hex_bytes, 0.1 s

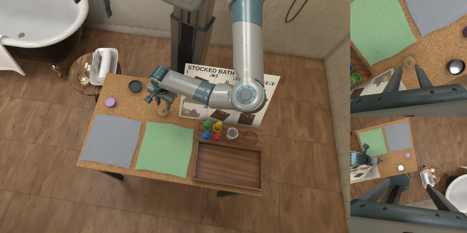R -284 556 655, 0 100 0, -87 0 49, 128. L -43 968 463, 1 100 1, -87 0 49, 45. Base. Camera 1858, 1 92 38, 100 -2 0

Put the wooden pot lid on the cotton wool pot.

8008008008008008000007FC80283381080E7F5A67800800800
